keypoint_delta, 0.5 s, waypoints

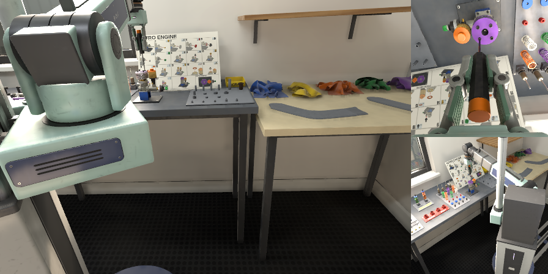R -276 79 1065, 1 100 0, -99 1 14, 17. Base. Camera 1161, -2 44 90, 100 5 0

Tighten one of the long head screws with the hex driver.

R500503500475499489524499510 B500500500
